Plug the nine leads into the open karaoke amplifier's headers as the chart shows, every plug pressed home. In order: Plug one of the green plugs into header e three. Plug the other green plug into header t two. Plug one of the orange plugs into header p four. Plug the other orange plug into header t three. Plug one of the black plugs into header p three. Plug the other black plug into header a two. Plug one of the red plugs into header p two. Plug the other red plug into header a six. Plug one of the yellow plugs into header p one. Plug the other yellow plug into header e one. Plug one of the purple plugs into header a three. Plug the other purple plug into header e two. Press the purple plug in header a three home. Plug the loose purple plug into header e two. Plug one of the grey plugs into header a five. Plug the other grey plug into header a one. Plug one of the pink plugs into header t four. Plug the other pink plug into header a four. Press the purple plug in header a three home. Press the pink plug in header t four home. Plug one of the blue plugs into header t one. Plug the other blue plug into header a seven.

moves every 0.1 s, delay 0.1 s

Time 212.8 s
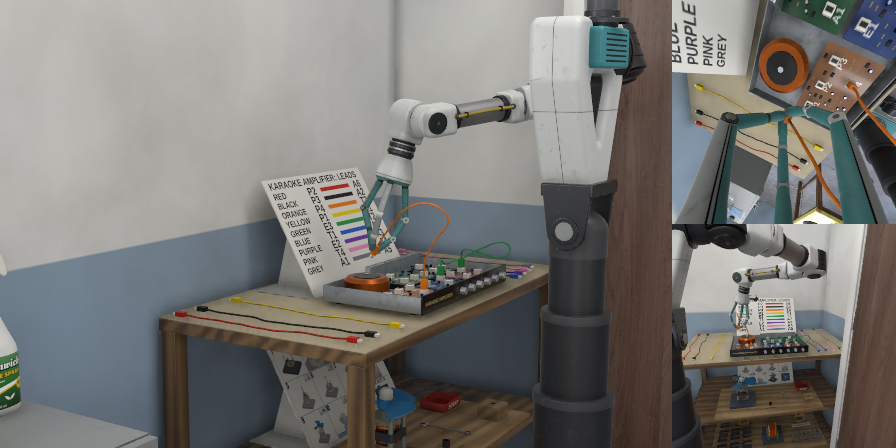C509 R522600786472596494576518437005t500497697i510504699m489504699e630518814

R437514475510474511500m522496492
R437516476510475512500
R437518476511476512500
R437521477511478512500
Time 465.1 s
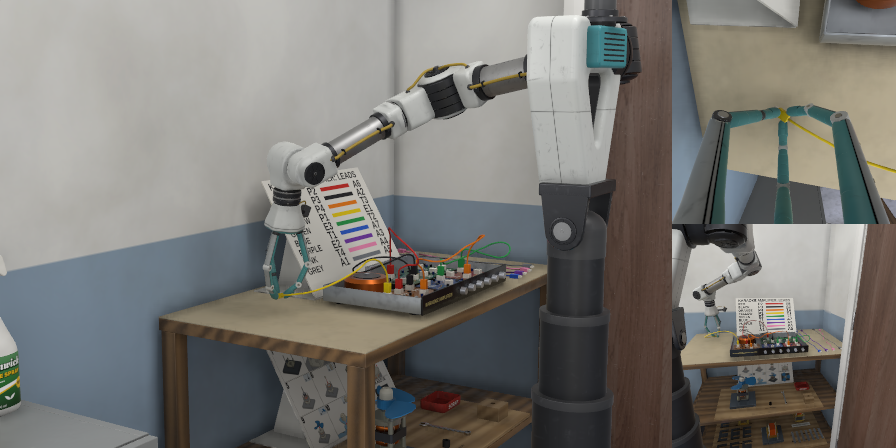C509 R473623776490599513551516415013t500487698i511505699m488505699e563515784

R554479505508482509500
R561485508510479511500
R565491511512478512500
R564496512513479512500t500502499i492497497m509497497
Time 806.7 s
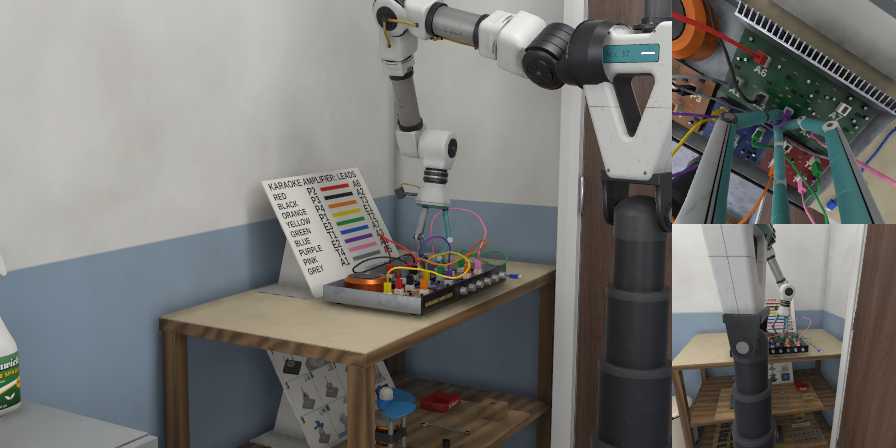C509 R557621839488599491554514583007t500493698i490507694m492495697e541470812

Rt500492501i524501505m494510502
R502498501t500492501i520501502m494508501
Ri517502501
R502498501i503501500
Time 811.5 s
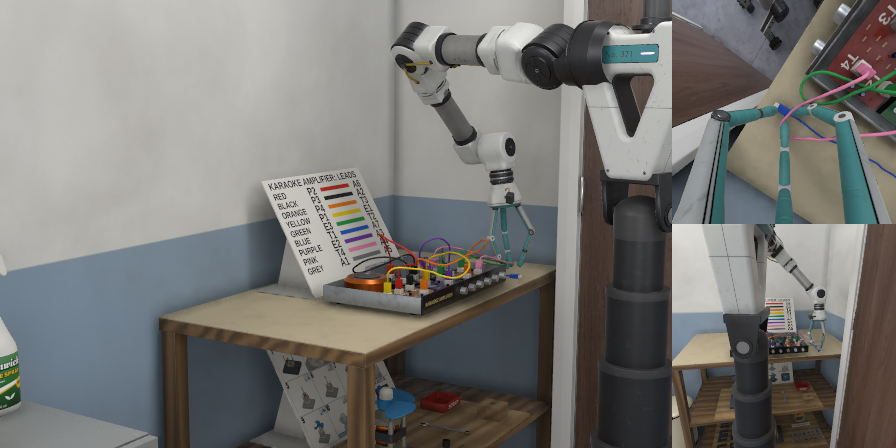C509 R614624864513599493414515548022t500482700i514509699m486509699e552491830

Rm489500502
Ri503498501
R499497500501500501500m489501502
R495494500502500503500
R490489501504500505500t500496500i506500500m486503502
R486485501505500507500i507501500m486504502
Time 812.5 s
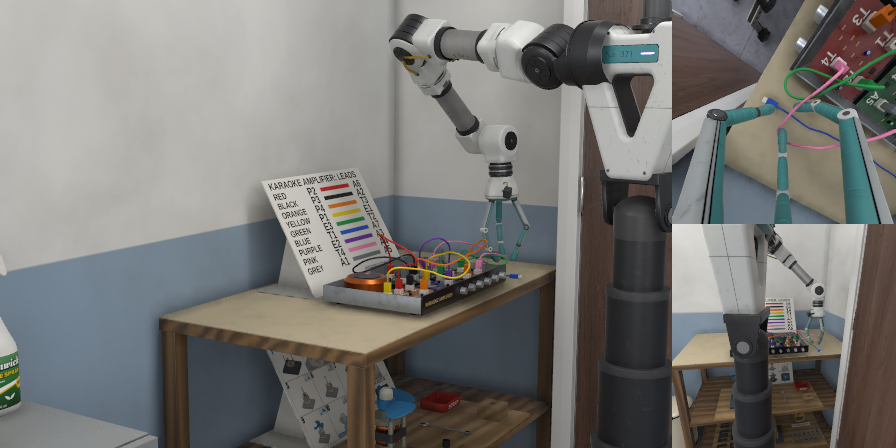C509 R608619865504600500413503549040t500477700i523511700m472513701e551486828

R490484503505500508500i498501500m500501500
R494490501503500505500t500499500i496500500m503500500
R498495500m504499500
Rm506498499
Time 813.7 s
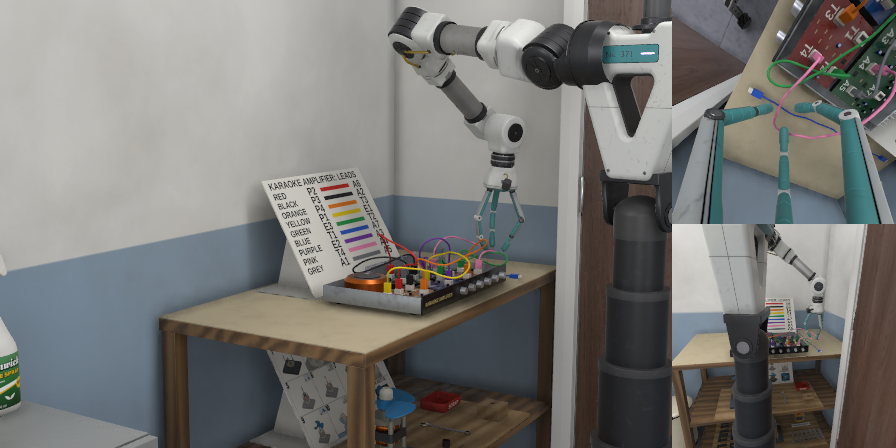C509 R603613867493600507413491549039t500474700i522512700m478513699e550482827

hold
R501499498
R500496496t500502500i498499500m501499500
R499491492499501500500t500506498i492496498m507496498
R494486485497501500500t500503500i498499500m502499500
R487484475496502499500i499500500
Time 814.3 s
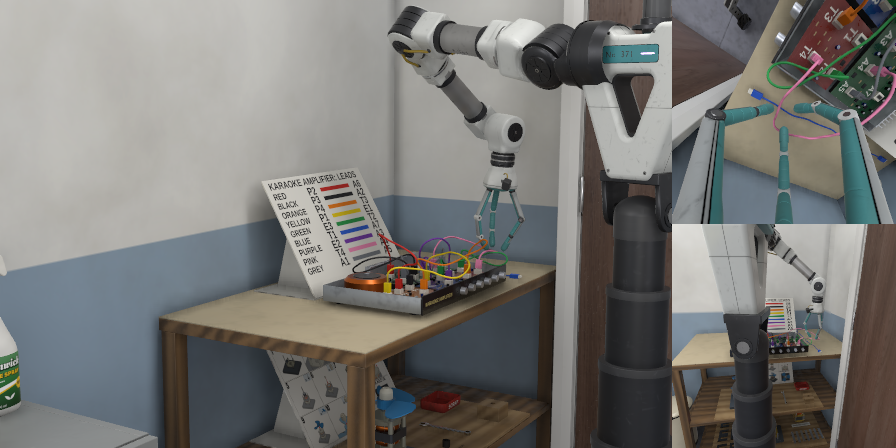C509 R603613866493600507413491549033t500477699i519511699m480512699e550481826

R481486467494503499500t500504499i496498499m504498499
R477490462494503498500t500502500i498499500m501499500
R476497462493503498500t500504500i497498500m503498500
R478503465493503498500i499499501m502499501
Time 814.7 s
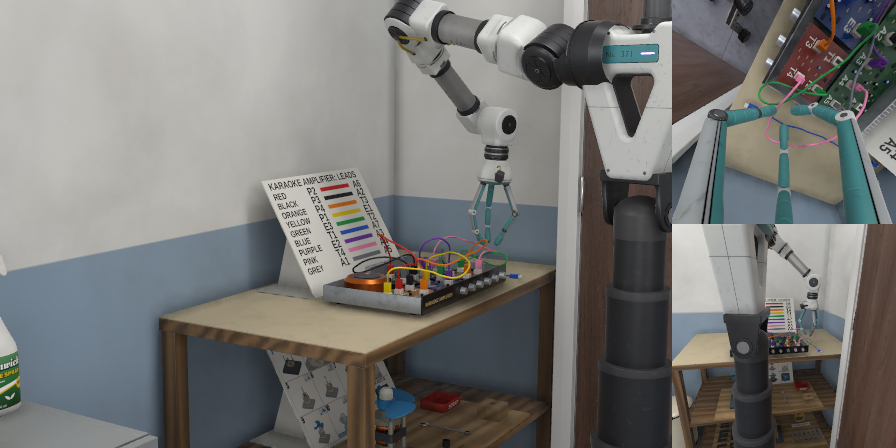C509 R598608857494600502415494552024t500481699i515509698m484509698e547474821

R483509472494503499500
R489513480t500504499i495497499m504498499
R493513488t500501500i499500500m501500500
R497512494499501500500i501501500
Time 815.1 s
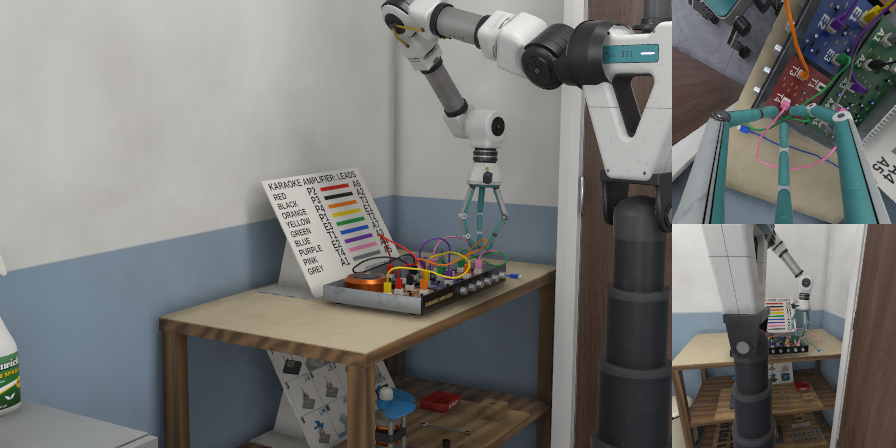C509 R591611847496600495416499554019t500484699i513508699m486508699e546470818

R499508497
hold
hold
hold
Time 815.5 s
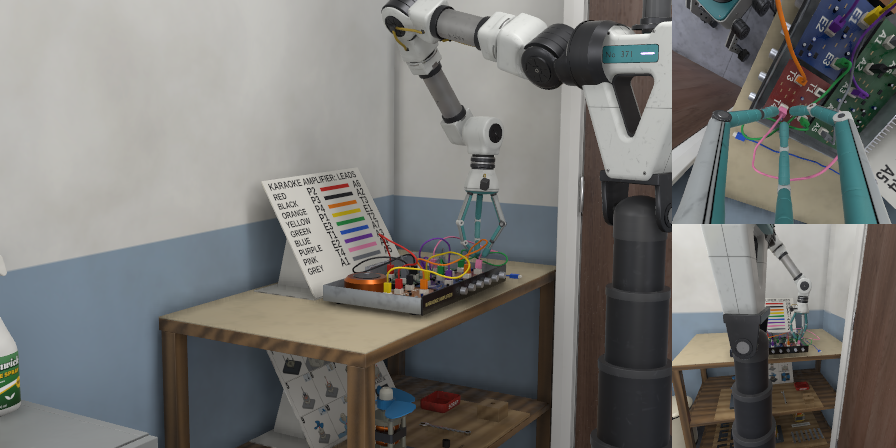C509 R590614846496600494417500555020t500484699i514508699m486508699e546472819

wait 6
R502499500
hold
hold
hold
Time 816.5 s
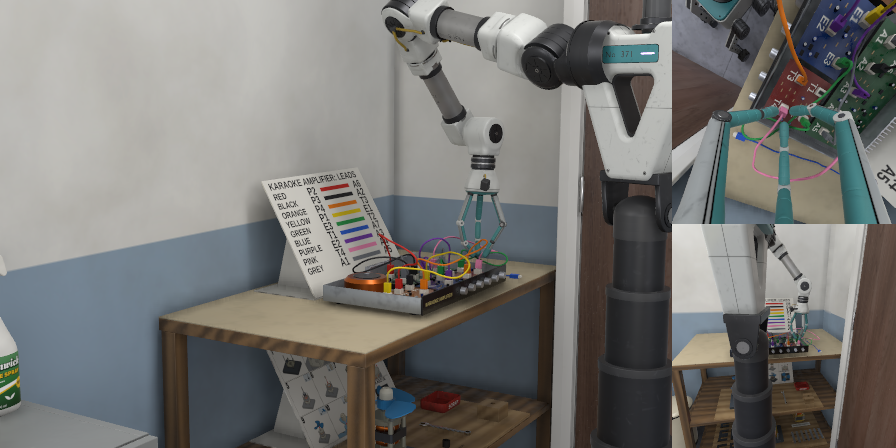C509 R590614846496600494417500555020t500484699i514508699m486508699e546472819

hold
R501502499
R501506500
R501509500499500500500
R501510500
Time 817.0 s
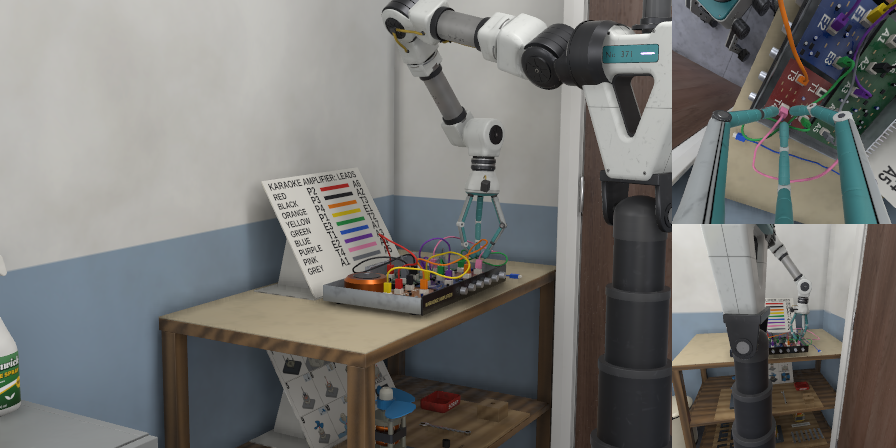C509 R591615846496600494417500555020t500484699i514508699m486508699e546472820

R501509499
R501508498
hold
R501502499
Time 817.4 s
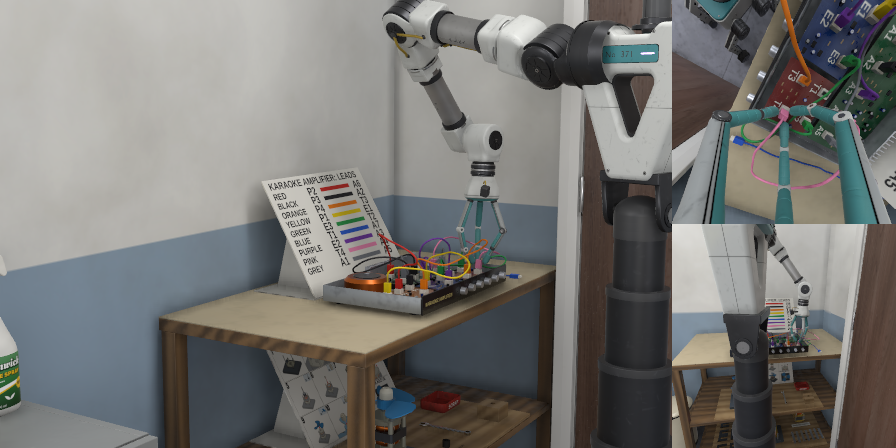C509 R591619846496600493417500555020t500484699i514508699m486509699e547475821

hold
Rm499499501
Rt500504500i496498500m503498500
Rm503498500
Rt500504500i496498500m504498500
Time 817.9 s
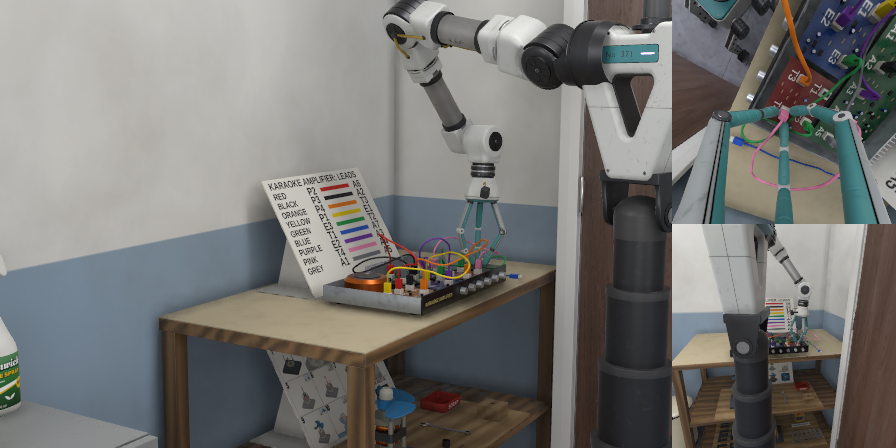C509 R590619846496600494417500555018t500485699i514508699m487508699e547476822

Rt500499500i496498500m504498500
Rt500499500i496498500m499500500
Rt500501500i499499500m501499500
Rt500508498i492495497m509495497
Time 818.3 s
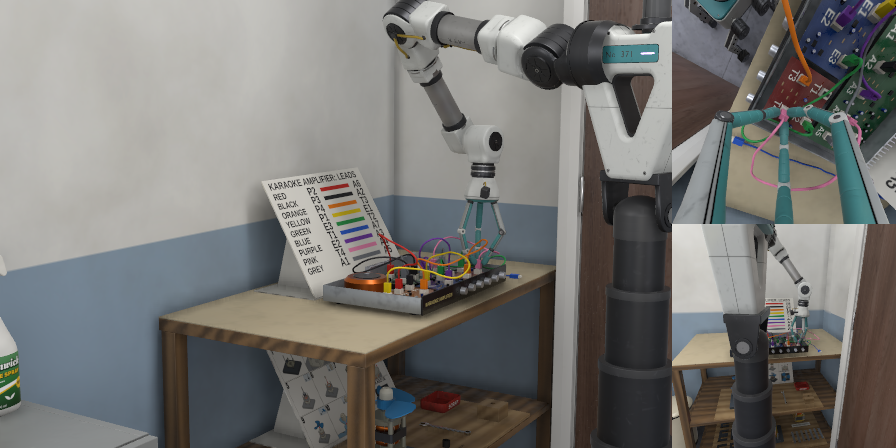C509 R591619846496600494417500555012t500487699i510506700m489506700e547476822

Rt500512496i486492494m516491494
Rt500512496i485492494m516491494
hold
Rm515492494
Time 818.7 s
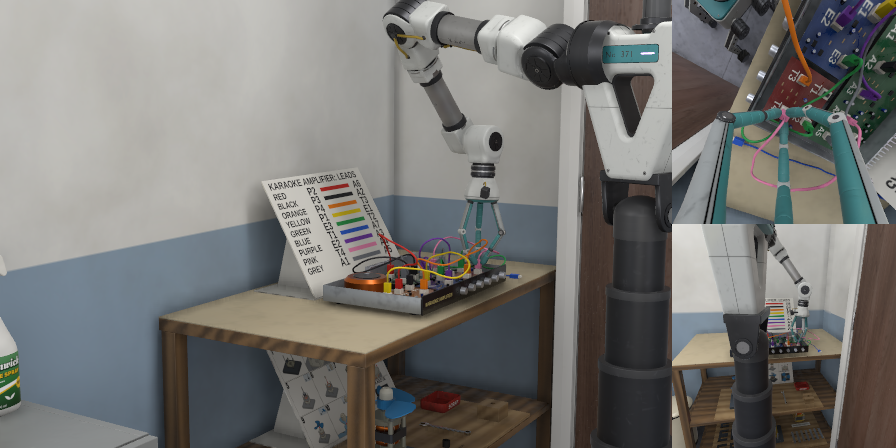C509 R591619846496600494417500555008t500490699i509505699m491505699e547476822

Ri486492494
hold
hold
R501499498502500499500t500513495i482490492m519490492
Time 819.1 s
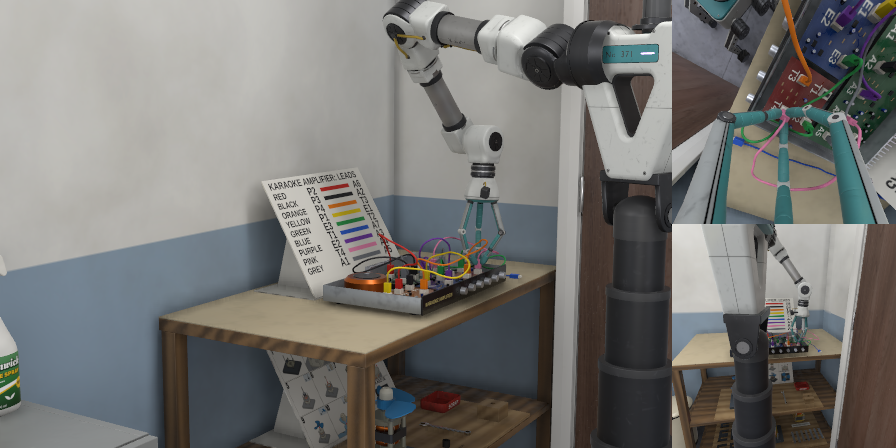C509 R591619846496600494417500555007t500491698i509504699m491504699e547476822

R501500497503500498500i481490491m520490491
R500500496505500497500t500513495
R500500496505500497500
R500501496
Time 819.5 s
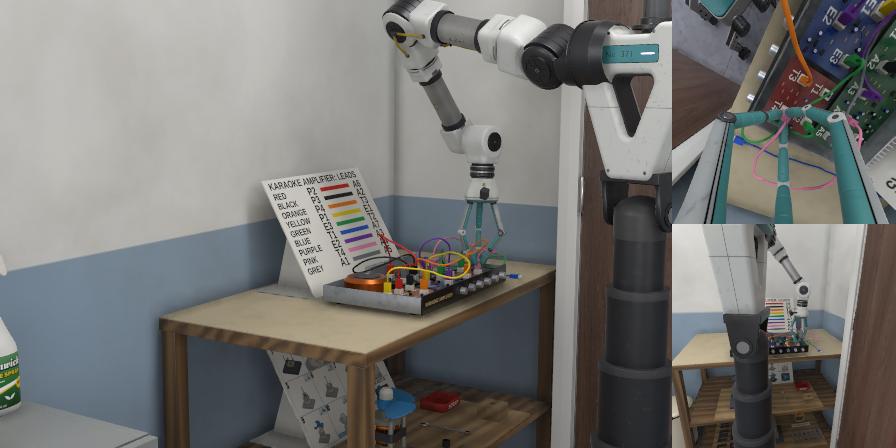C509 R591619846498600496417500555005t500492698i508503699m491504699e547475821

R500502497502500499500
R501503498t500513495i480490491m521489491
R501504498t500515494i477488489m524488489
Rt500517493i475487488m526487487
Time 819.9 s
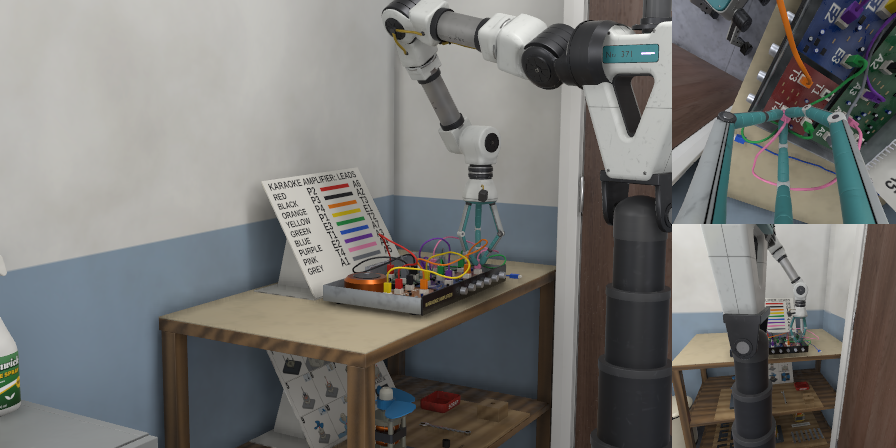C509 R591620846500600500417500555005t500493697i508503699m491504699e546473820

R501504499t500517493i474486487m527486486
hold
Rm527487487
hold
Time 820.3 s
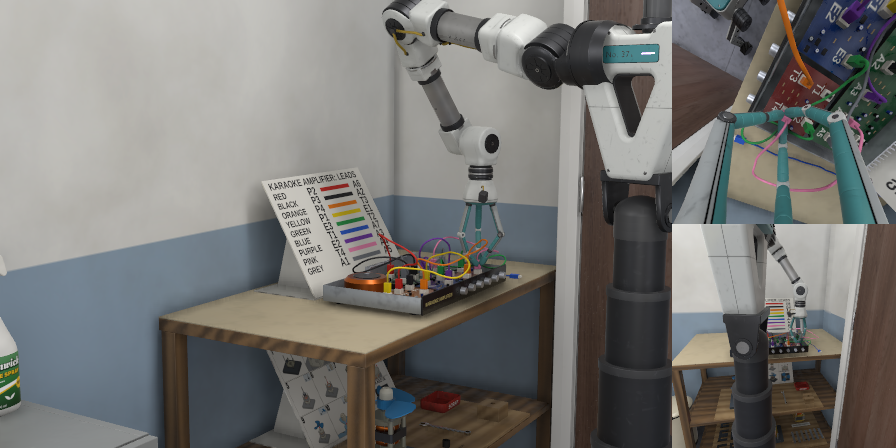C509 R591620846500600500417500555003t500494697i508503698m491503698e546474820

R500503499
hold
hold
R501503498501500502500
R502503497502500503500e499508502
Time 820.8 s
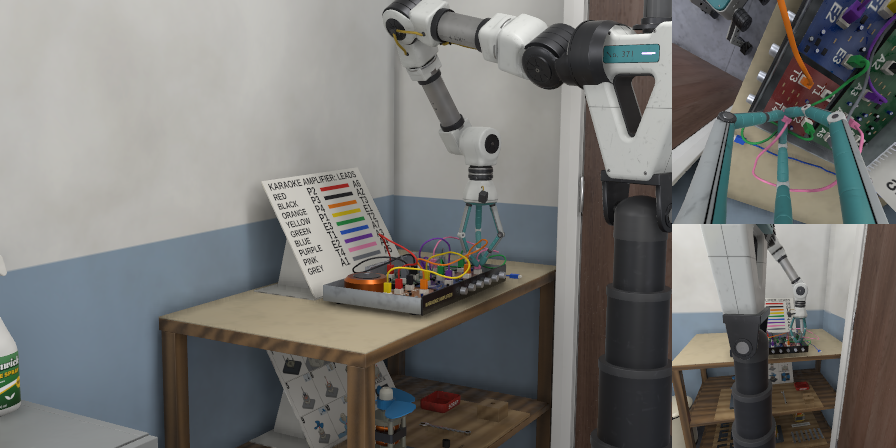C509 R591620846500600500417500555003t500494696i508502698m491502698e546474820

R503503497503500505500t500516494i475488488m526488488e498512502
R503503497503500505500
R503504498
hold
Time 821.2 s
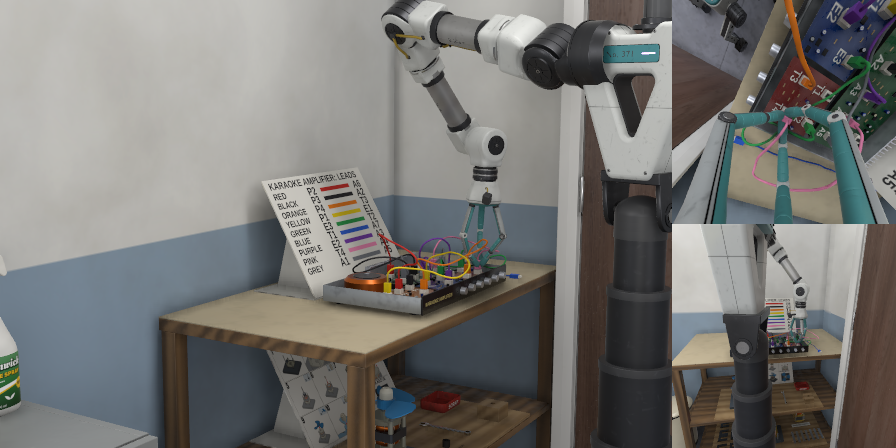C509 R591620845496600503417495555003t500495696i508502698m491503698e546476821

R501505499
hold
hold
hold
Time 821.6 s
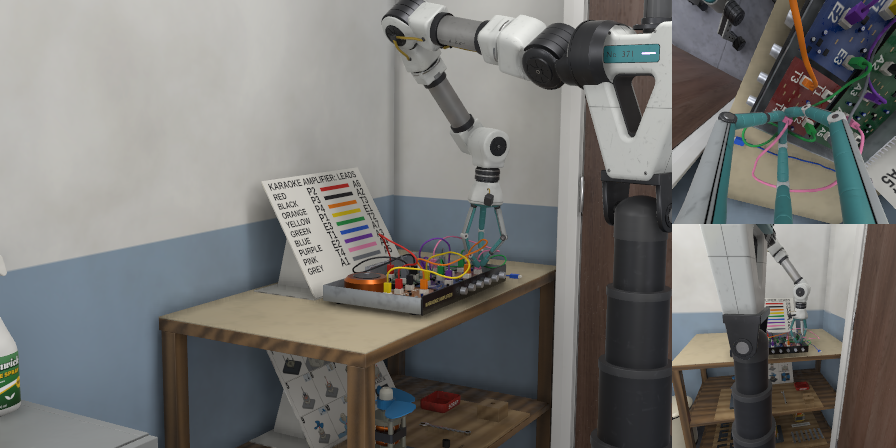C509 R591621845495600504417493555002t500496696i508502698m491502698e546477821

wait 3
R500501499t500509497i481492492m520491492
R501499499t500507498i483493493m517493493
Rt500502500i489496496m512496496
R501499499t500492502i500503499m501502499
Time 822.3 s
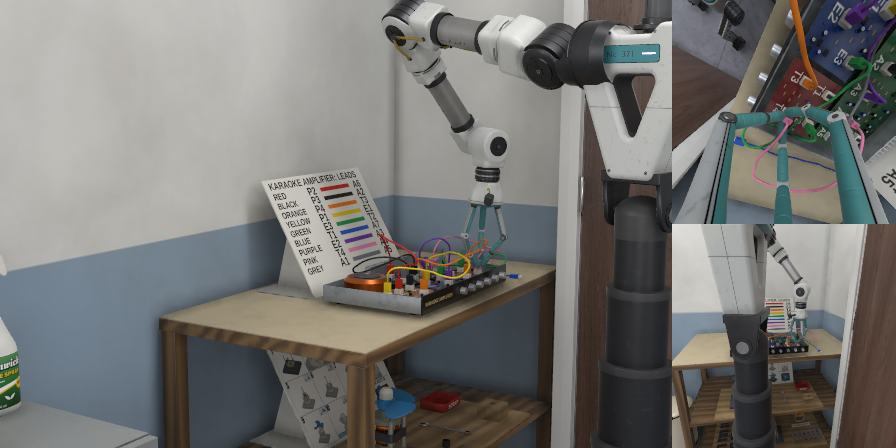C509 R591621845495600504417493555002t500496696i508502698m491502699e546477821

R501499499t500486503i507507501m493507501
Rt500486503i508508501m492508501
Rt500493501i508507501m492507501
Ri503502500m497502500
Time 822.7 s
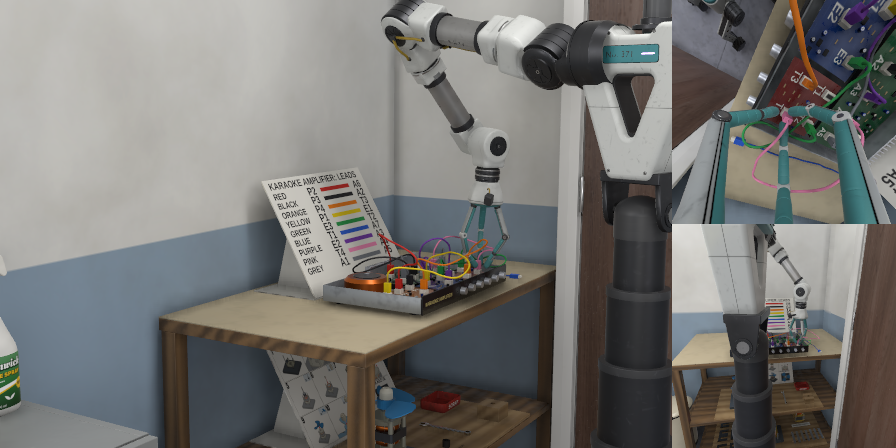C509 R591621845494600503417493555021t500482699i514508699m486508699e546477821

Rm498501500
R500498499i499499500
R497497500499500498500
R494495502498500496500m499500501
R493491503496500495500
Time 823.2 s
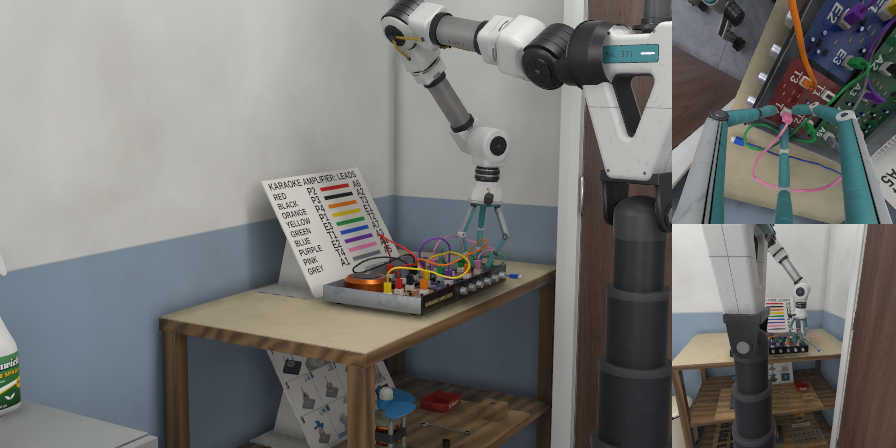C509 R591620845495600503417494555027t500481699i517510699m483510699e546476821

R494487503496500493500
R497481503496500492500
R498476502496500492500m501500500
R499470501496500493500
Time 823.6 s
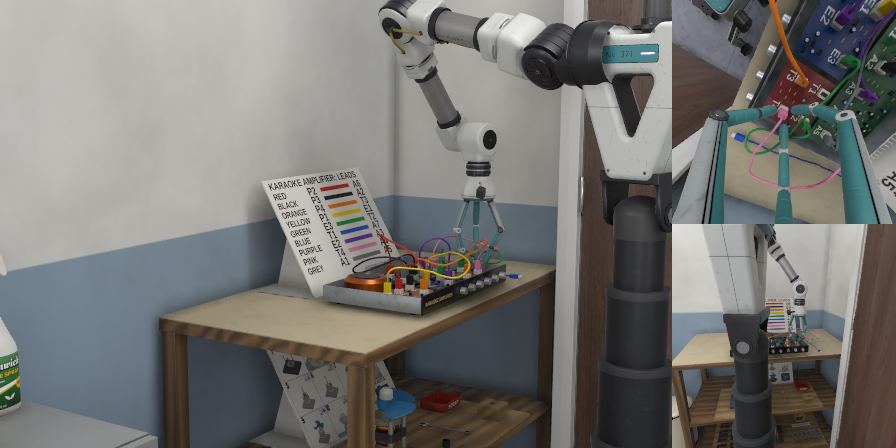C509 R589617846501600499417502555027t500481699i517510699m482510700e544472817

R499469499496500494500
R501476499
R501486499
R501495499499500499500
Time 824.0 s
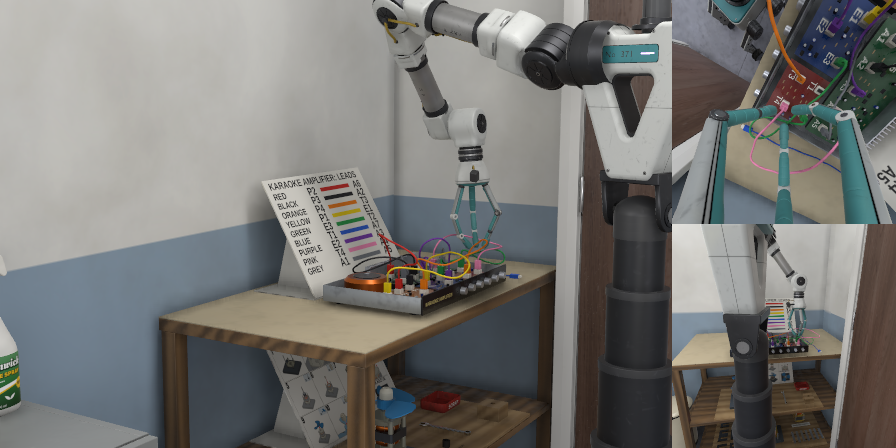C509 R589608846508600495417510555026t500481699i517510699m483510700e541467810

hold
hold
R502499499
hold
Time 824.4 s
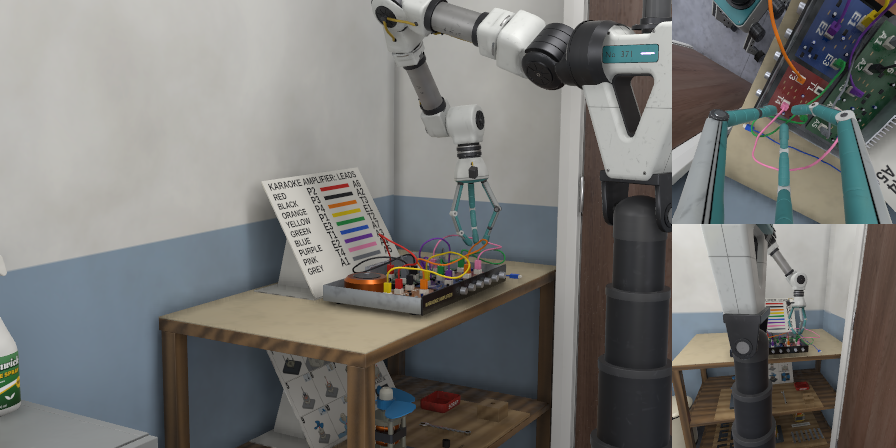C509 R589607846509599494417511555026t500481699i517510699m483510700e540467809

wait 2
R509495504t500501500i499499500m501499499
R518492509500499500500t500503499i496498499m506497498
R532492517500498499500t500501501i499499501m501499500
R543495522t500502499i497498499m503498499
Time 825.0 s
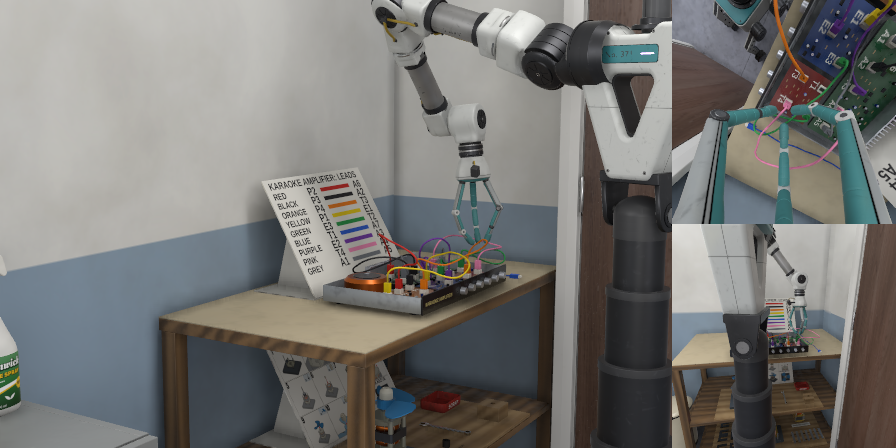C509 R591606847509599494417511555023t500482699i516509699m485509699e540467810

R553500527500498498500t500499501i501500501m498501501
R557505530500497498500
R553518530500497498500
R544531528500497498500
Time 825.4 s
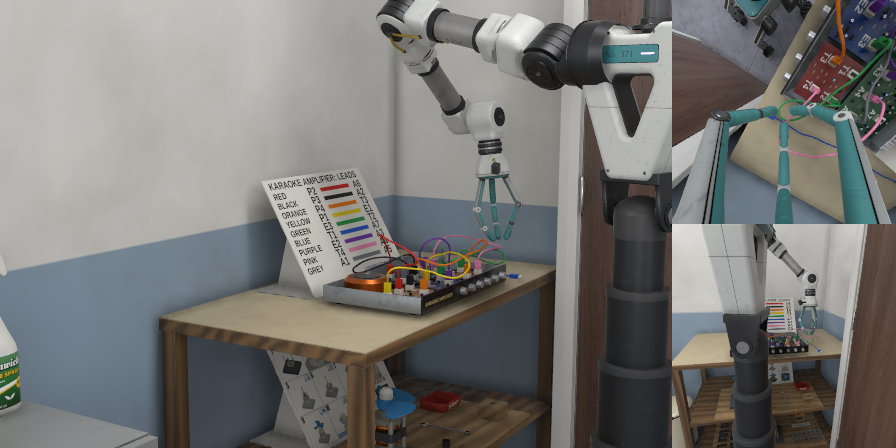C509 R606606855511599494416513553022t500482700i515508700m485508699e544475818

R525541521
R508542513
R496535506
R493526502
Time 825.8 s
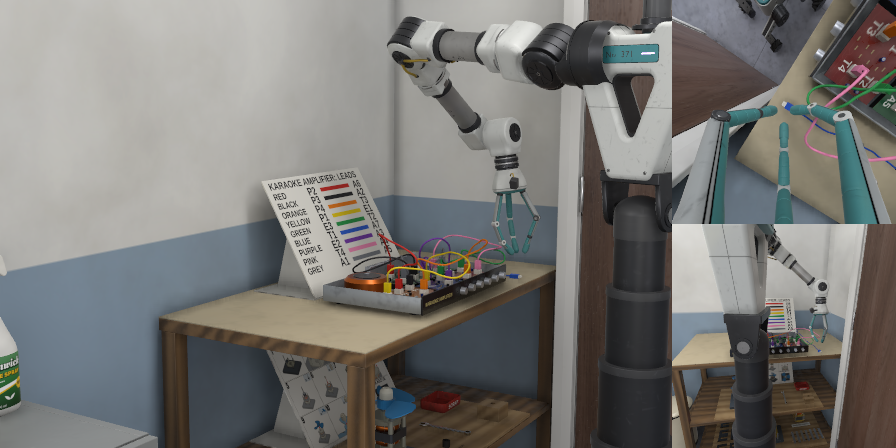C509 R617617863513599493415515550023t500482700i515509700m485509700e550489828

R495515500
hold
hold
hold
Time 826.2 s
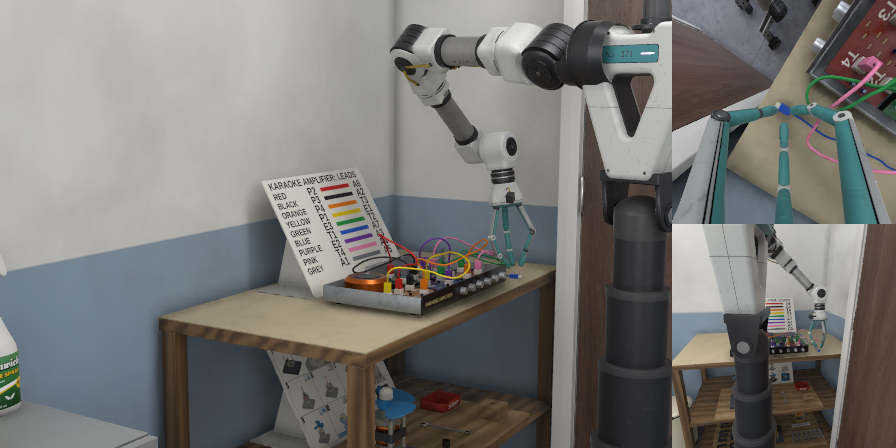C509 R615624864513599494415515550023t500482700i515508700m485509700e551492829

hold
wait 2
R500506498500498500500
R500512497500497500500
R500516497500497500500
